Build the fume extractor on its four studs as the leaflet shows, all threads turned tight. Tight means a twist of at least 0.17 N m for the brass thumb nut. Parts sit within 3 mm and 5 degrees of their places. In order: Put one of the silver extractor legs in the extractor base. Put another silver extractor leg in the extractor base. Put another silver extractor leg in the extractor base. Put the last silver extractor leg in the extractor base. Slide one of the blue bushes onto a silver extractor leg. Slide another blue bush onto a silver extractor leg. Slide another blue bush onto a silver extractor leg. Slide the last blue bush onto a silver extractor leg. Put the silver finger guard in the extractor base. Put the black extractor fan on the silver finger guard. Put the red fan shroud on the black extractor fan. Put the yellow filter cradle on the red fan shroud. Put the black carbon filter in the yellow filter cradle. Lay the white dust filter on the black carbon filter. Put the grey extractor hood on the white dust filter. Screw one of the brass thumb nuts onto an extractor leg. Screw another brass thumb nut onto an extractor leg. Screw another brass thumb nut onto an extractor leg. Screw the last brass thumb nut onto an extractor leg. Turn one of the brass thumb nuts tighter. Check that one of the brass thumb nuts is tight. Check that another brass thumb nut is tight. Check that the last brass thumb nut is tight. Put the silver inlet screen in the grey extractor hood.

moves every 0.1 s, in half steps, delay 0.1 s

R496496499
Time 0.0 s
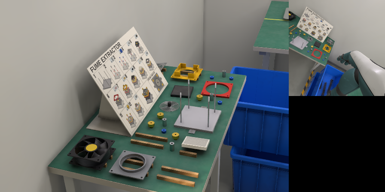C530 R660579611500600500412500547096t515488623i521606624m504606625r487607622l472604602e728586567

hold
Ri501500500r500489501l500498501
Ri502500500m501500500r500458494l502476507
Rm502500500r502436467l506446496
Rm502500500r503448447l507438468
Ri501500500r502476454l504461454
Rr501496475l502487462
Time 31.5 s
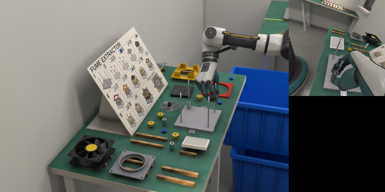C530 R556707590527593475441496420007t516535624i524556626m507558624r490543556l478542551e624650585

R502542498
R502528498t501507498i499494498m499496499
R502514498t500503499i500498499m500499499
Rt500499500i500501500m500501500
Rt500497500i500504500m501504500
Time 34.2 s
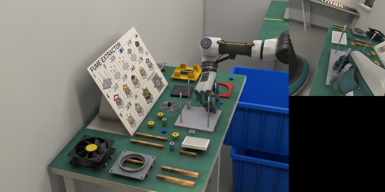C530 R556711590526593476441496420027t515526624i524568626m507568625r490540566l479539560e621650583

R466412492508494511500
R457410477510494510500
R448414456510496512500
R446428438508498511500
R446446424508500511500
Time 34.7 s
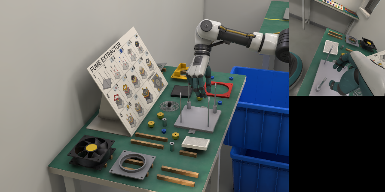C530 R544691583518597485444497417032t515523624i524570626m507570625r490540566l479539560e619650582

R444462414508500511500
R445482408508502511500
R447502406508502509500
R448522410508504509500
R448538414508504509500
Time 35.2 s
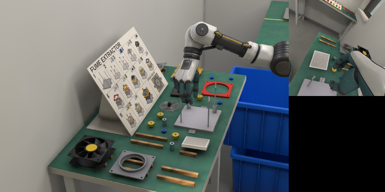C530 R529689561509599491443498418032t515523624i524570626m507570625r490540566l479539560e610655563

R450550422508504509500
R450558425508502509500
R453562429508502509500
R456562433508502509500
R463554441507502507500
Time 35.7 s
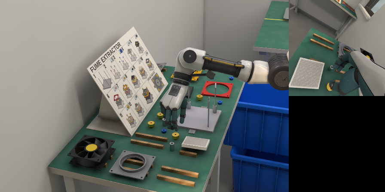C530 R515704543503600497441499419032t515523624i524571626m507570625r490540566l479539560e602655544

R472544454505502505500
R485522474503502504500
R497506492
hold
hold
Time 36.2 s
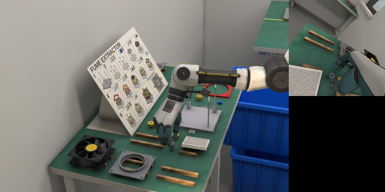C530 R511710537500600500440500420032t515523624i524571626m507570625r490540566l479539560e599653539

hold
R503508495
R505518495
R505520495500500502500
R504518497
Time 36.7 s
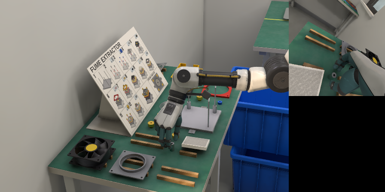C530 R512714537500600500440500420032t515523624i524571626m507570625r490540566l479539560e600653539

R504514497
R502508498
hold
hold
hold
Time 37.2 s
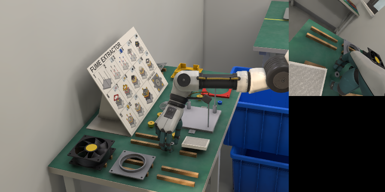C530 R512716537500600500440500420032t515523624i524571626m507570625r490540566l479539560e599653539

Rt500505500i500494500m500495500
hold
Ri500494500m500495500
Rt500504500i500494500m500495500
Rt500503500i500494500m500495500
Rt500503500i500494500m500495500
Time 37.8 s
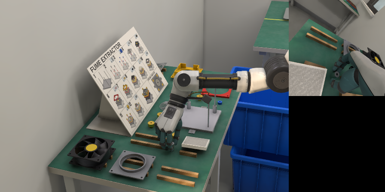C530 R512716537500600500440500420018t515529624i524561626m507563625r490540566l479539560e599653539

Rt500504501i500493500m500494500
Rt500504500i500493500m500495500
Rt500505500i500493500m500494500
Rt500503499i500497499m500499499
Rt500507498i499496498m499497498r500500499l500501499
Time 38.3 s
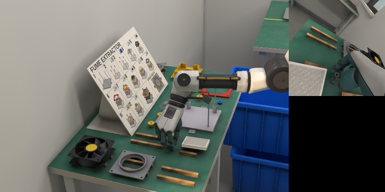C530 R512716537500600500440500420009t515532625i525554627m507557626r490540566l479539560e599653539

Rt501512496i498495497m499496497r500500497l501500497
Rt502515496i499496498m499495498
Rt503511497i499499498m500497499r500500497l501501497
R502494500r500500497l501500497
R502490500i499497498r500500497
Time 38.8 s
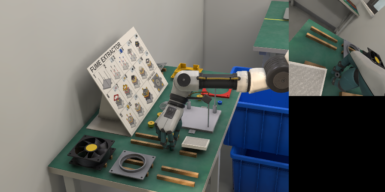C530 R512716537500600500440500420007t515534624i524555626m506557625r490540562l479539555e600653539

R502484498m500496498r500500497l500500498
R502478498
R502474498t502508498i498494498r500500497l500500498
R502474498
R502478498r500501498l500501498
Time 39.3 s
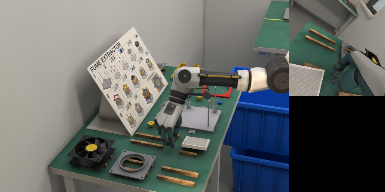C530 R512711537499600500440500420007t515534624i524555626m506557625r491540558l479539553e600654539

hold
R502494498
Rr499501499l500501499
hold
R504494499
R512478510t501509498r500502499l500501500
R522460522
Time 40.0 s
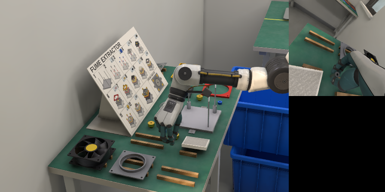C530 R512710537500600500440500420007t515534624i524555626m506557625r490541557l478541551e601655539

R537440536
R553428548t501509497
R564422554498500500500t501510497i499493497
R571422555t502511496i499492497m500495498
R575424556498500500500
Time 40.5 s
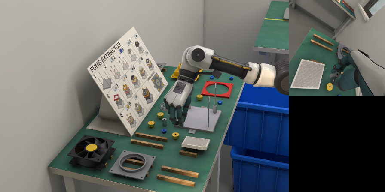C530 R524694548499600499440499420007t515534624i524554626m506557625r490543556l478542551e613661550

R574426554
R577432556498500500500
R575444556
R562472542
R543498527498500498500
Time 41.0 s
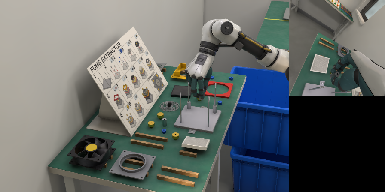C530 R543678563497600499440498420006t515534624i525554626m507557625r490543556l478542551e630660574

R520508511
hold
R500498498
hold
hold
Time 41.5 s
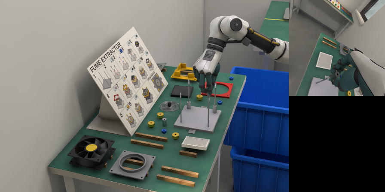C530 R547679565498600498440497420006t515534624i525554626m507557625r490543556l478542551e633659577

hold
hold
R500500500
hold
hold
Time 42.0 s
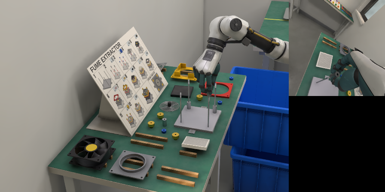C530 R547679565498600498440497420006t515534624i525554626m507557625r490543556l478542551e634659577

hold
R502496498499500504500
R503496495499500508500
R503498495499500506500
R503500495
R502502498
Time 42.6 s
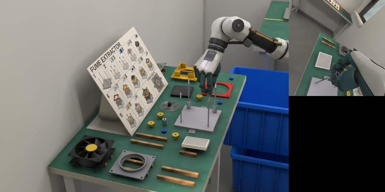C530 R547679565494600497440494420006t515534624i525554626m507557625r490543556l478542551e636659579

R500506498
R500508498
R502508498
Rt503511497i497492497
hold
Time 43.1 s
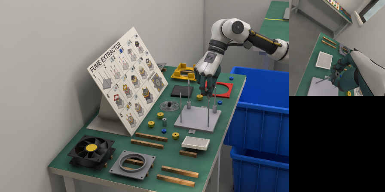C530 R547682565494600497440494420006t515534624i525554626m507557625r490543556l478542551e637659578

hold
hold
R499498496
R499496496
R499496496
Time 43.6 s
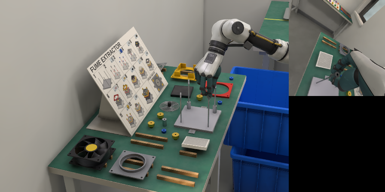C530 R547682565494600497440494420007t515534624i524554626m507556625r490543556l478542551e636659578

hold
hold
R500514498497498496500
R498532498492498489500
R496546501486500480500
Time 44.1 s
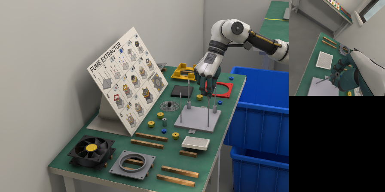C530 R547684565496600495441494420007t515534624i524554626m507556625r490543556l478542551e635660576

R494550503481498475500
R494554503479498473500
R494554501479498473500
R496558501483498475500
R498560500486498480500
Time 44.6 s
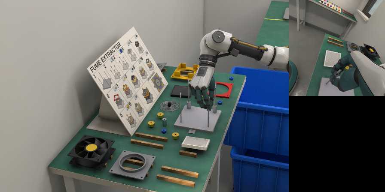C530 R547698565519596479441494420007t516533624i524554626m506556625r490543556l478542551e624658573

R500560500492500489500
R502552498
R502542498
R502528498t500509498i499494498m500498500
R502514498t500503499i500498499m500499500
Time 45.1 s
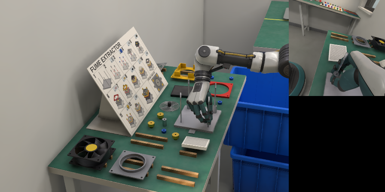C530 R547712565526593474441494420007t517533624i524554626m506556625r490543556l478542551e619657569

Rt500499500i500501500m500501500
Rt500497500i500503500m500503500
Rt501495500i500505500m500505500
Rt500491500i499514499m500511500r500499502l501498502
Rt499494500i499512499r500498506l500499503
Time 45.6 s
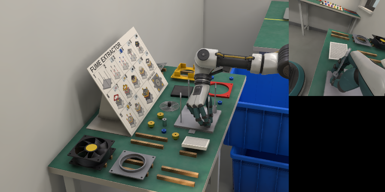C530 R547713565525593474440494420015t516529625i524558626m506560625r490543556l478542551e619658569

Rt499499500i500507500r500499504l501498505
Rm500502500r500499503l500499503
Rr500500502
Rl500500502
Rr500500502
Rr500500502
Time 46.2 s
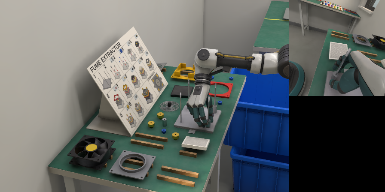C530 R547713565525593474440494420026t516526625i524567626m506568625r490541563l478540557e619658569

Rr500500502l500500502
Rr500500502
hold
Rr500499501
Rr500499501l501499501
hold
R500490498t499497500i500503500m500503501
R494462499502504502500
R484430501507508505500
R474406503509512506500m500501500
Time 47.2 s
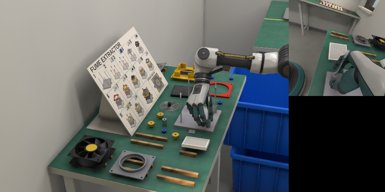C530 R545709565524594475439494421031t515524625i524570626m507570626r490540566l479539560e620658570

R464396502510516508500
R450396505510518508500
R438404507510518508500
R425416511512520508500
R416434517514522508500
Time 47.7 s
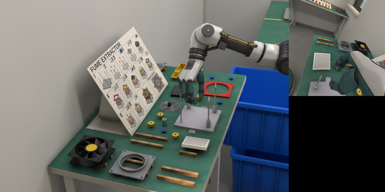C530 R530682568513597481427497432032t515523625i524570626m507571626r490540566l479539560e613653571

R408470522514526510500
R410510522516526509500
R428556519516526507500
R448586513516524507500
R469606508516520507500
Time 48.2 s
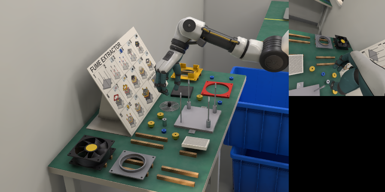C530 R509688574504600491414499449032t515523625i524570626m507571626r490540566l479539560e600648563

R482608503515518505500
R494598499511516504500
R497578496509512505500
R502546498
R504516497502502502500
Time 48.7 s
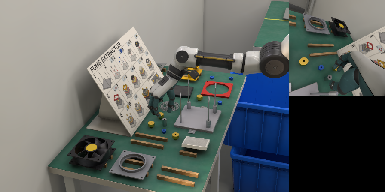C530 R506710575500600499408500460032t515523625i524570626m507571626r490540566l479539560e600650557

hold
hold
R502496498
R502502498
R504510497
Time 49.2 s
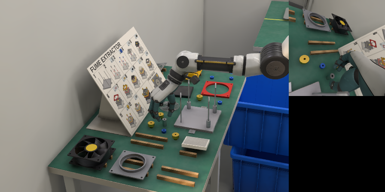C530 R506711575500600500408500460032t515523625i524570626m507571626r490540566l479539560e600650557

R506518497
R504520497
R502516498
R502508498
R502504498
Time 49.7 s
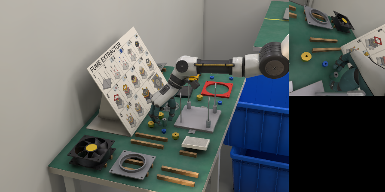C530 R507716575500600500408500460032t515523625i524570626m507571626r490540566l479539560e599649557

R504500497502500500500
hold
hold
Rt500506500i500494500m500495500
hold
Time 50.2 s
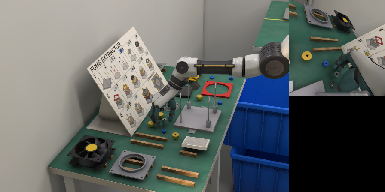C530 R507716575500600500408500460030t515524625i524569626m507570625r490540566l479539560e599650556

Rt500506500i500493500m500495500
Rt500505500i500493500m500495500
Rt500504500i500493500m500495500
Rt500505500i500493500m500495500
Rt500505500i500493500m500495500
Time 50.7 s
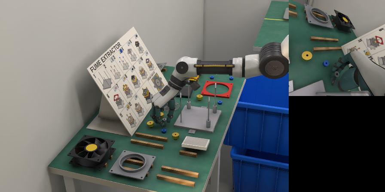C530 R507716575500600500408500460012t515532625i524558626m507561625r490540566l479539560e599650556

Rt500505500i500493500m500495500
Rt500501500i499497499m500494500
Rt501505498i499496498m500498499
Rt501511496i498496497m499497497r500501498l500501498
Rt502515495i499494498m499497497r500500497l501500497
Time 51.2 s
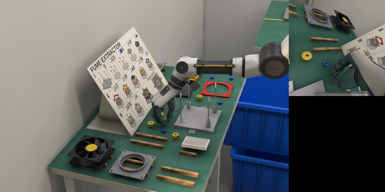C530 R507716575500600500408500460008t515534625i524555626m506558626r490540566l479539559e599649556

R502494498m499496498
R502490498m500495498r500500497l501500497
R502484498t501511497i498493497r500500497
R502478500l500500497
R502472500r500500497l500500498
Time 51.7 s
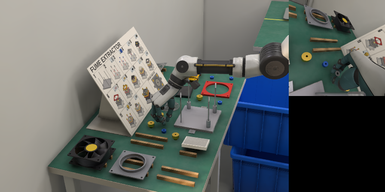C530 R507714575500600500408500460006t514536624i524555626m506559625r490540561l479539555e600650557

R502472500
R502476498r500501497l500501498
hold
hold
Rt502511497r499501499l500501499
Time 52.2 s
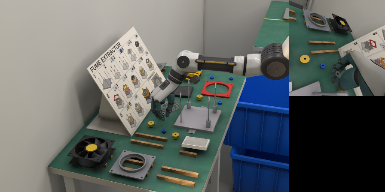C530 R507710575500600500408500460006t514536624i524555626m506559625r491541558l479540552e601651557

hold
R502492498500502500500
R496476503500512502500r500501499l500501499
R493454507500524502500
R494428509501540504500
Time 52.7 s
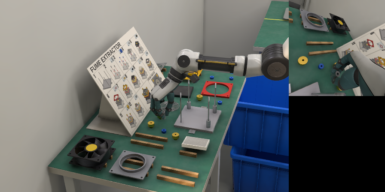C530 R506704577499600500404500471006t514535624i524555626m506559625r490542556l478542551e602652556

R502408510501552504500
R523402504501558504500
R542402497501560504500
R563412487502558502500
R570426484502552502500
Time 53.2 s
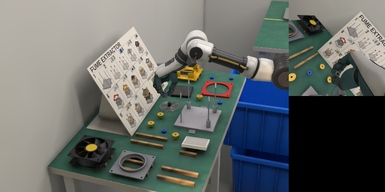C530 R515681576496600503402496521006t514536624i524555626m506559625r490542556l478542551e611660550

R562460483502538502500
R544492486502526500500
R523506492
R508504497500504500500
R502500498500500500500t503511496r500501499
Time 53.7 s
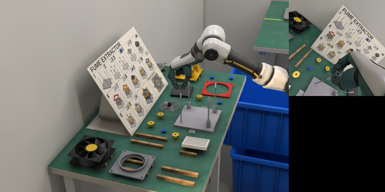C530 R522679575496600504407495537006t514536624i524555626m506559625r490542556l478542551e617664543

hold
hold
R503496495498500500500
R505496493
R505498495
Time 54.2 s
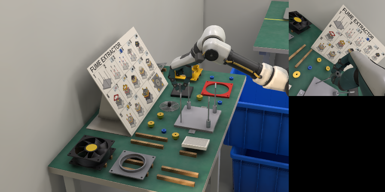C530 R522679574496600503407495537006t515536624i524555626m506559625r490543556l478542551e617664543

R504500497
R502502498
R502504498
R502506498
R502508498
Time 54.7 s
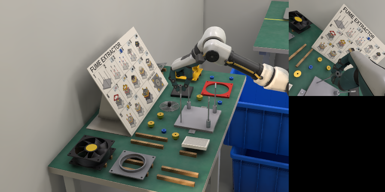C530 R523681574496600503407495537006t515536624i524555626m506558625r490543556l478542551e617664543

hold
hold
hold
R502512500494500501500
R502530500489498504500
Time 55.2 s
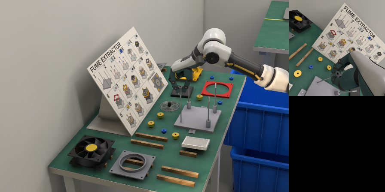C530 R523683574496600502407495537006t515536624i524555626m506558625r490543556l478542551e618665543

R504546501479498508500
R505552503471498511500
R505556503468498514500
R503556504468500514500
R505560503471500511500
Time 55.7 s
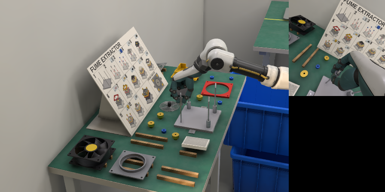C530 R523697575487597478407495537006t515536624i524555626m506558625r490543556l478542551e628667554

R504562501477500508500
R502560500
R502554498496500503500
R501542496
R504530497t501508498i498494498m500496498
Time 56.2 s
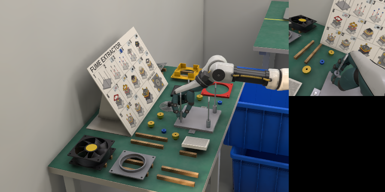C530 R523711575483593468407495537006t515536624i524555626m506559625r490543556l478542551e630667556

R502514498t500503499i499498499m500498499
R502504498t500499500i500501500m500501500
Rt500497500i500503500m500503500
Rt500495500i500505500m500505501
Rt500490500i500514499m500510500r500498504l500498504
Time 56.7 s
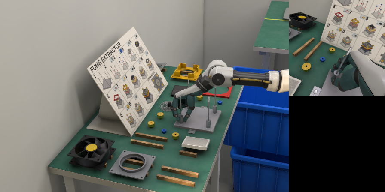C530 R523714575483593468407495537012t515533624i524558626m506562625r490543556l478542551e630667556

Rt500493500i500511499r500499503l500499503
Rt500496500i500506500m500504500r500498507l501498506
Rm500499500r500499504
Rl500500503
Rm500499500r500500502l500500502
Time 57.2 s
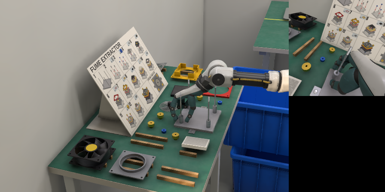C530 R523714575483593468407495537027t515526624i524568626m506567625r490540562l478540557e630667556

Rr500500502l500500502
hold
Rr500500502
Rr500500502
hold
R505480503502500500500t500497500i499503500m500503500
R508450513506500497500
R516422522508500497500
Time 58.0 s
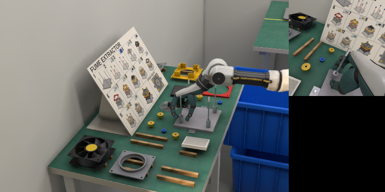C530 R524710576483594470407495537031t515524624i524570626m506569625r490540566l478539559e631667557

R525406526509498494500i500501500
R535402526509498494500
R542400529511498494500
R551410536511498494500
R559422545513498492500
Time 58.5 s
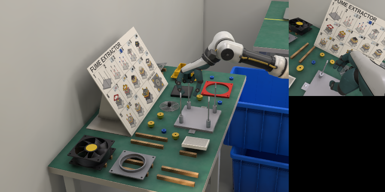C530 R535684586489597479407496535032t515523624i523571626m506570625r490540566l478539559e637664569

R565446558513498492500
R565478570513498492500
R563516570513500494500
R557548561511500494500
R551572548511500494500
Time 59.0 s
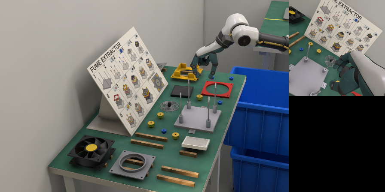C530 R550685602494599489406498535032t515523624i523571626m506570625r490540566l478539559e654652590

R547584536511502494500
R545590527509502494500
R544594521509502494500
R539588515510502496500
R532574509508502497500
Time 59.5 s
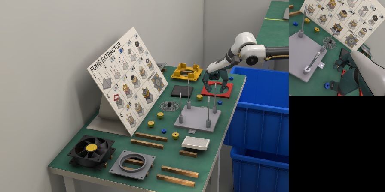C530 R562708609499600498407500536032t515523624i523571626m506570625r490540566l478539559e664655585

R523548504506502497500
R511520502
hold
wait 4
R498496498
hold
